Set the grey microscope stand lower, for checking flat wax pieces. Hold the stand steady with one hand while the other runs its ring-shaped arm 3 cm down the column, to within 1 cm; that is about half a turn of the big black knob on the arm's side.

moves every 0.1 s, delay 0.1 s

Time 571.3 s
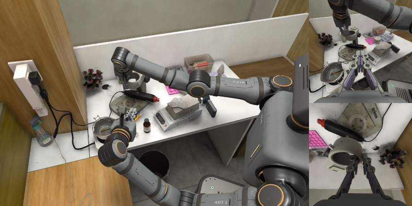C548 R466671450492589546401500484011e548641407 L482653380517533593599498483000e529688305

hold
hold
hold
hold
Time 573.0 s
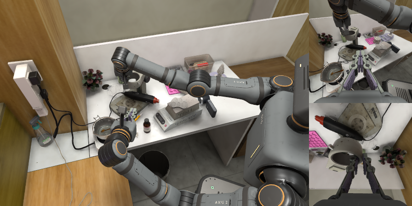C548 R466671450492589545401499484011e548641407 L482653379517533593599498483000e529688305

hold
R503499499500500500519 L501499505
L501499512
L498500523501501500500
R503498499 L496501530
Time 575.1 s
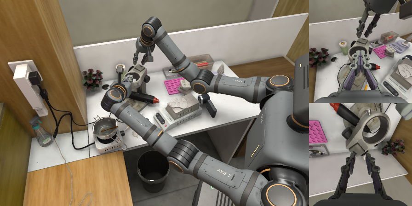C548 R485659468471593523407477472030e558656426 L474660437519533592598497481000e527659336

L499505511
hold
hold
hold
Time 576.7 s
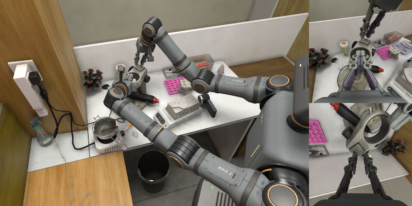C548 R484660469471593522407477472013e558657427 L473662442517533593599498483000e527655338

R500511499 L502503498
R501509499 L501501498
R501507499
R501505499
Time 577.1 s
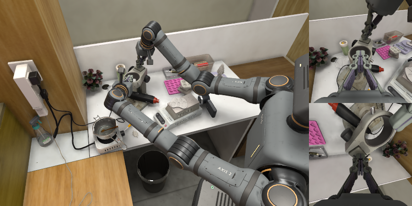C548 R484664469470593522407477472000e559660427 L473664442517533593599498483000e528656338

hold
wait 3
L501500500
hold
hold
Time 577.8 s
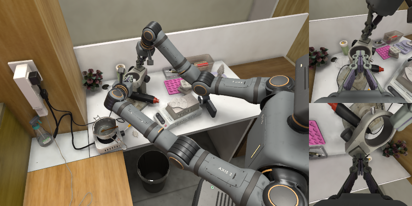C548 R484664469470593522407477472000e559660427 L473664441517533593599498483000e527655338

hold
L501502498
L501504498
L501507499
L501509499
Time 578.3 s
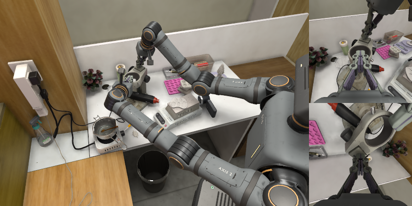C548 R484664469470593522407477472000e559660427 L473665441517533593599498483000e527656338

L501511499
L501511498
L501513498499500500500
L501515499
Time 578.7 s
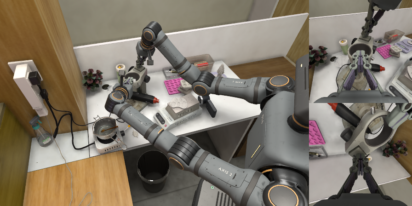C548 R484664469470593522407477472000e559660427 L473668442517532593599499483000e528657338

L501516499
L501516499
L501514499
L501512499
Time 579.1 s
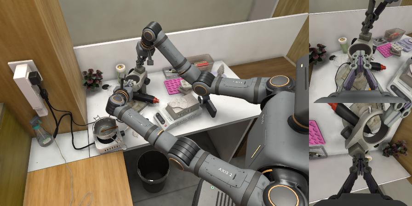C548 R484664469470593523407477472000e559660427 L473672442517532593599498483000e527657338

hold
hold
hold
hold
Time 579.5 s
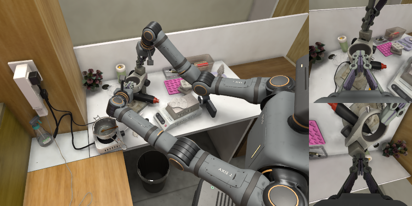C548 R484664469470593523407477472000e559660427 L473674442517533593598498483000e527657338

hold
R500500500500500500500
hold
hold
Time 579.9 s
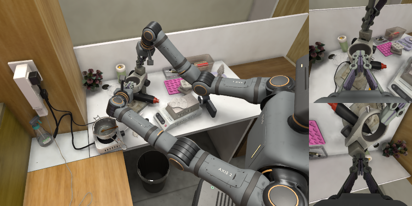C548 R484664469470593523407477472000e559660427 L473674442517533593598498483000e527657338

hold
L501502498
hold
hold
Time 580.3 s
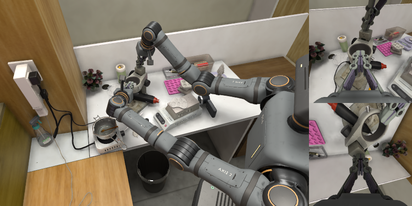C548 R484664469470593522407477472000e559660427 L473674442517533593598498483000e527657338

hold
hold
R500499499500500500538 L500490496500500500524
L498477492
R501497499 L495462480502499499500
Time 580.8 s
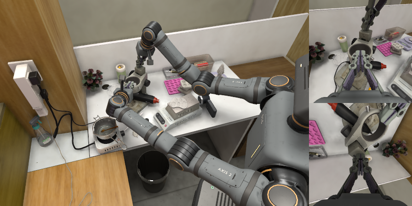C548 R483664469470593522407477472000e559660427 L473673441517533593598498483007e527657338

R501494497500500499500 L493456467503499498500
R498489492502500498500 L494460454504499497500
R491486486504501496500 L497467446504500498500
R485487479507502495500 L502478440
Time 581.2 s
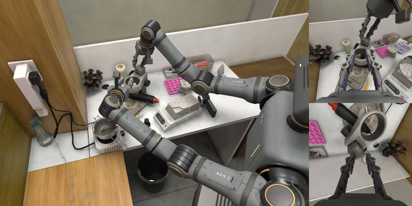C548 R483662468471593523407478472037e558658427 L470658429516530594599496484030e527663334

R481493475508503494500 L507484438
R480497473509503495500 L514491439499502500500
R479498473509502495500 L520496442498503501500
R479498473509502495500 L522499451497503502500
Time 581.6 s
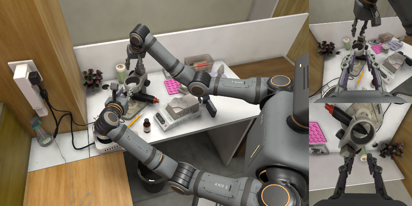C548 R475660459479592533404488473038e553652418 L473653407516529594599496484030e528676325

R480500474508502494500 L520501462497503502500
R483506477507502495500 L513501478
R486514481506502496500
R492523488504501498500
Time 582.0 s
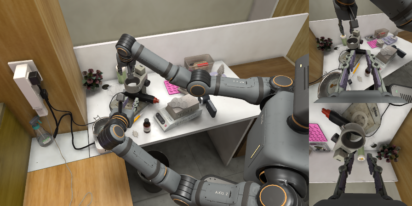C548 R468661450488590543403498475038e548642409 L479654394517532593598498483030e530684317

R497529495
R501532499
R502531500
R502526500
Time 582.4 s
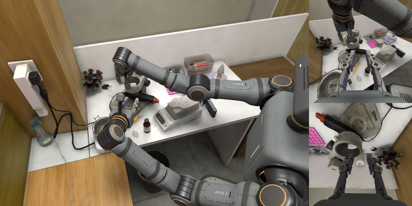C548 R466672448489589545403500476038e548645406 L479654394518532593598498482030e530684317

R502518500
R502510499
hold
hold
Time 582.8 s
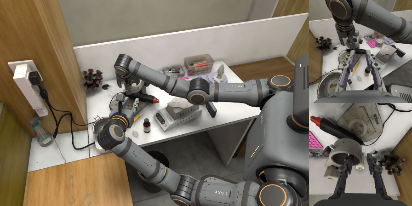C548 R466679448489589545403500476038e549651405 L479654394518532593598498482030e529684317

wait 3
R503499501
L501499500
R503499501
hold
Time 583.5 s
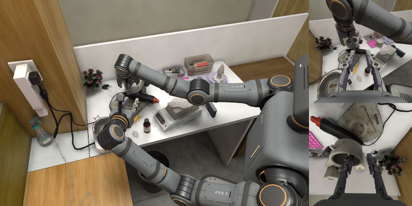C548 R466679448489589545403500476038e549652406 L479654394518532593598498482030e529683317

hold
hold
R502499499500500500462
hold
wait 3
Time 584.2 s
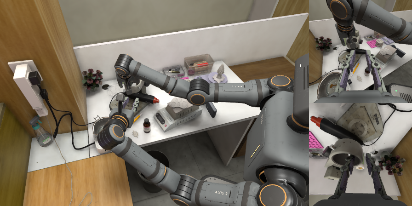C548 R466679448489589545403500476026e549652406 L479654394518532593598498482030e529683317

hold
L501499500
hold
hold
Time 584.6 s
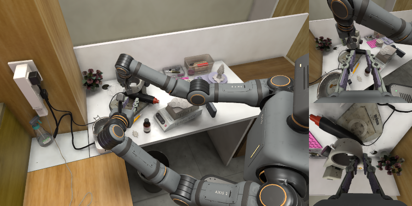C548 R466679449488589544403499475012e549652406 L479654395518532593598498482030e529683317

hold
R503498499
R503496499
R505495500501502499500
R507495503501503499500
R512495506501505499500
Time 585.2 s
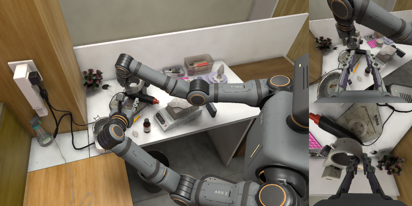C548 R466679449488589544403499475012e549653406 L479654395518532593598497482030e530683317

R516495510501506499500
R520495514501507499500
R524495518501508499500
R526495520501508499500
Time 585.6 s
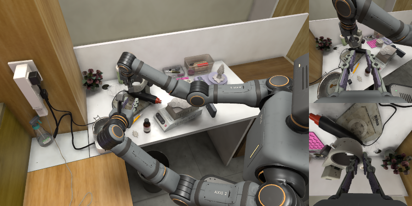C548 R470679452490589545402499481012e550656407 L479654395518532593598497482030e530684317

R527495522501507499500
R525495522501504500500
R525495524
R524496524502498499500
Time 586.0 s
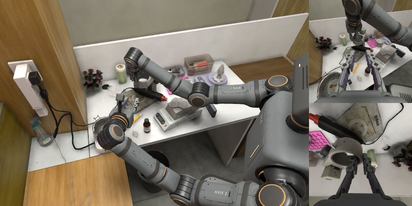C548 R479679460494589545401499488012e553661411 L479654394518532593598497482030e530683317

R522496524502494499500
R518495521502490499500
R512495517502486499500
R507494512501485500500
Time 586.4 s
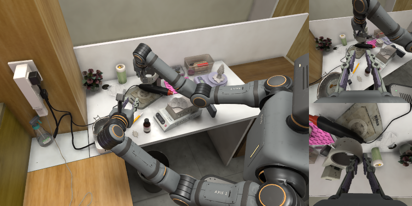C548 R486679468490589544402499480012e557667416 L479654395518532593598498482030e530683317

R503494509502484500500
R501494506502484500500
R500494505502484500500
R499494504501483500500
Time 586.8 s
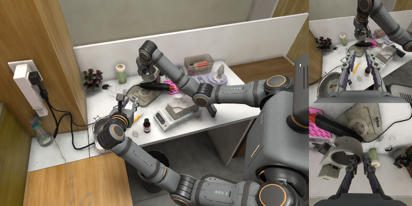C548 R487679472482589542408500461013e561671420 L479654395518532593598498482030e530683317

R498494503501483501500
R498495502502483501500
R497495501502483501500
R498495500501483500500
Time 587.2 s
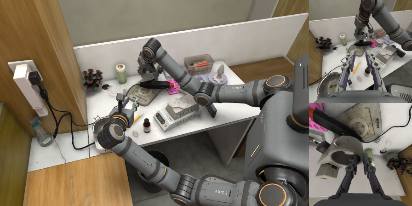C548 R486679473474589538417499444014e563673423 L479654395518532593598498482030e529683317

R498495500501482500500
R498495500501482500500
R498495500501482501500
R499495500501482501500
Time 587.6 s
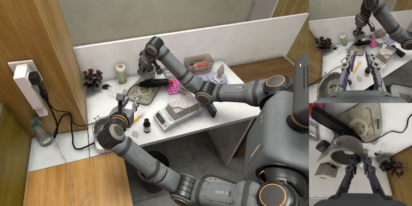C548 R486679474467589532430500429014e566673426 L479654395518532593598498482030e529683317

R500495500501483501500
R501494500501483501500
R502494500501483501500
R504495501500483501500
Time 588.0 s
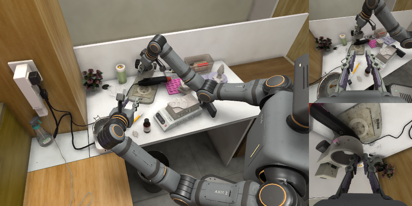C548 R486679475461589525445500416014e568674430 L479654395518532593598498482030e530683317

R506495501501483500500
R510495502501483500500
R514495504501483500500
R517495506501486500500
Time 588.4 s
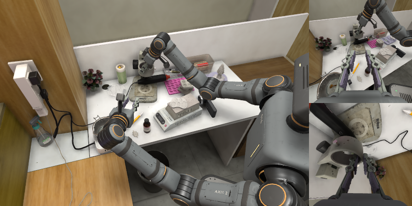C548 R489679476457589517463499407013e573674435 L479654395518532593598498482030e530683317

R519495507501490500500
R518495505501494500500
R516495503
R512495503501499500500
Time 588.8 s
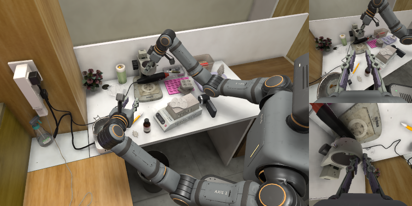C548 R494679478455589511474499403012e578675440 L479654395518532593598497482030e530683317

L502498498
hold
hold
hold
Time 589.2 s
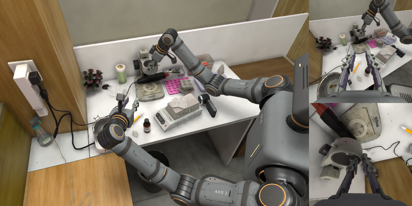C548 R495679479455589511475499403012e579675441 L479654395518532593598498482030e530683317

R501498498500500500500
hold
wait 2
R502498499500500500530
hold
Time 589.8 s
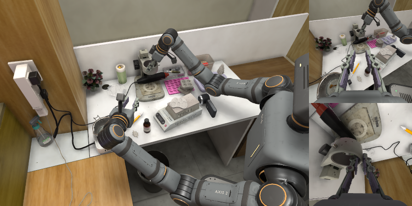C548 R495679479455589511475499403011e579675441 L479654395518532593598498482030e530683317

hold
hold
R501499498
hold
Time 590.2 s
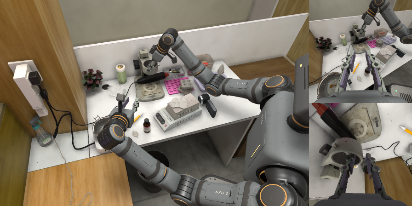C548 R496679479455589511475499403041e579675441 L479654395518532593598498482030e529683317

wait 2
R501498499
R501493500501501500500
R502485500501502500500
R502476500
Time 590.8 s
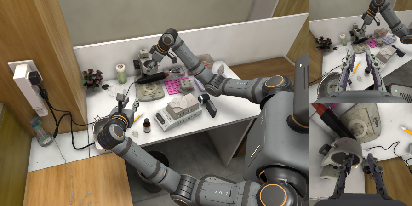C548 R496678479455589511474499403042e579674441 L479654395518532593598498482030e529683317

R501470499
R501466499
R500464499
R501464499
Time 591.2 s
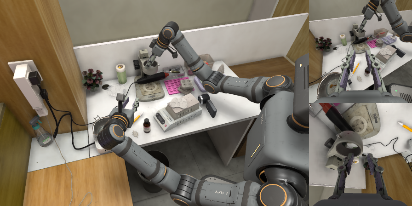C548 R496669479456589512473499404042e576670441 L479654395518532593598498482030e529683317

R501465499
R501471498
R500477498
R500486499
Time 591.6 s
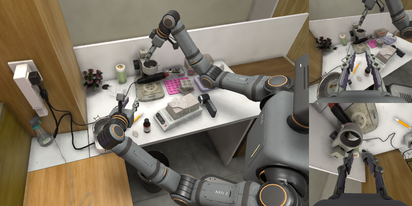C548 R496655479456589512473499404042e571661441 L479654395518532593598498482030e529683317

hold
R501497499
hold
hold
R501499499
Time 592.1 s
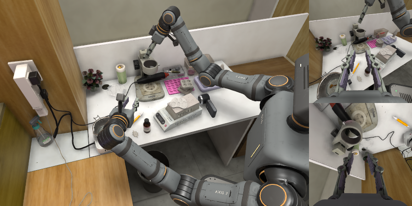C548 R496653479456589512473500404042e570659441 L479654395518532593598498482030e529683317

hold
hold
R500499499
hold
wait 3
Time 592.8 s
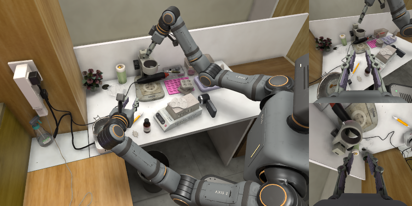C548 R496653479456589512473500404042e570659441 L479654395518532593598498482030e529683317

hold
hold
hold
hold
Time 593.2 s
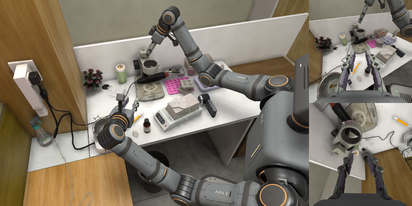C548 R496653479456589512473500404042e570659441 L479654395518532593598498482030e529683317

hold
hold
hold
hold
